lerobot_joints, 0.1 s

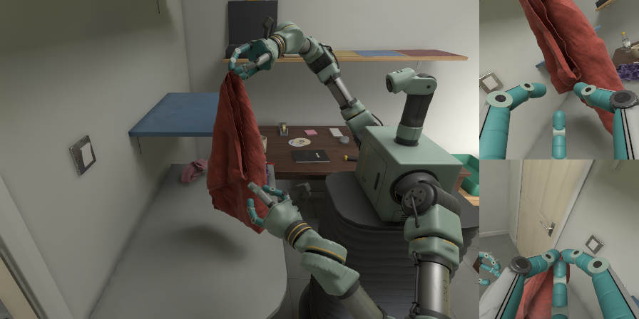R joints 145 25 -104 85 -73 38 -68, 545 48 1400, 64 72 -27, 70 -69 -17, 2, tips 0 -7 147, 8 7 148, -7 6 148. L joints 31 59 -5 122 -81 44 -125, 488 218 1123, 55 -83 6, -83 -55 0, 42, tips 0 30 146, 24 -14 146, -25 -14 146. Torso joints 266. Base. Camera 496 806 1543, 5 -88 -48, -100 -5 -2
{"right_j1.pos": 145.2, "right_j2.pos": 24.6, "right_j3.pos": -104.0, "right_j4.pos": 84.7, "right_j5.pos": -73.3, "right_j6.pos": 38.0, "right_j7.pos": -67.5, "right_grip.pos": 1, "right_thumb_x.pos": 0.0, "right_thumb_y.pos": -7.3, "right_thumb_z.pos": 147.4, "right_index_x.pos": 7.7, "right_index_y.pos": 7.0, "right_index_z.pos": 148.0, "right_middle_x.pos": -7.2, "right_middle_y.pos": 5.7, "right_middle_z.pos": 147.9, "left_j1.pos": 30.7, "left_j2.pos": 59.5, "left_j3.pos": -4.9, "left_j4.pos": 122.2, "left_j5.pos": -81.1, "left_j6.pos": 43.8, "left_j7.pos": -124.7, "left_grip.pos": 29, "left_thumb_x.pos": 0.0, "left_thumb_y.pos": 29.9, "left_thumb_z.pos": 146.1, "left_index_x.pos": 24.0, "left_index_y.pos": -13.9, "left_index_z.pos": 145.9, "left_middle_x.pos": -25.1, "left_middle_y.pos": -14.4, "left_middle_z.pos": 146.0, "t1.pos": 266.1, "forward.pos": 0.0, "left.pos": 0.0, "turn_left.pos": 0.0}

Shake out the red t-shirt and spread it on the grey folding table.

{"right_j1.pos": 148.8, "right_j2.pos": 22.0, "right_j3.pos": -109.4, "right_j4.pos": 85.0, "right_j5.pos": -77.9, "right_j6.pos": 35.9, "right_j7.pos": -57.5, "right_grip.pos": 24, "right_thumb_x.pos": 0.0, "right_thumb_y.pos": 19.5, "right_thumb_z.pos": 129.3, "right_index_x.pos": -24.0, "right_index_y.pos": -14.2, "right_index_z.pos": 119.8, "right_middle_x.pos": 23.8, "right_middle_y.pos": -13.4, "right_middle_z.pos": 119.8, "left_j1.pos": 41.1, "left_j2.pos": 60.0, "left_j3.pos": -15.7, "left_j4.pos": 121.3, "left_j5.pos": -90.4, "left_j6.pos": 44.9, "left_j7.pos": -115.7, "left_grip.pos": 30, "left_thumb_x.pos": 0.0, "left_thumb_y.pos": 30.2, "left_thumb_z.pos": 147.0, "left_index_x.pos": 25.7, "left_index_y.pos": -14.9, "left_index_z.pos": 146.8, "left_middle_x.pos": -26.1, "left_middle_y.pos": -15.4, "left_middle_z.pos": 147.0, "t1.pos": 266.0, "forward.pos": 0.0, "left.pos": 0.2, "turn_left.pos": 0.0}
